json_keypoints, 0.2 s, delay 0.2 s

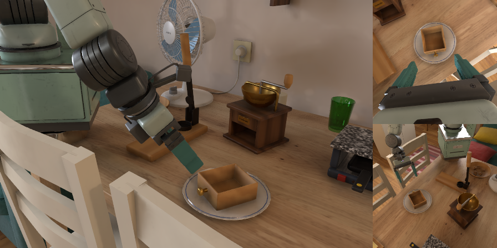R 389 352 888, -19 54 -82, 94 33 0, 94. Camera 923 305 1183, -91 9 -41, 10 100 1
{"arm": {"points": [411.9, 287.5, 986.8, 335.3, 333.2, 888.3, 443.0, 370.6, 887.8]}}

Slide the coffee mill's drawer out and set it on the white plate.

{"done": true}
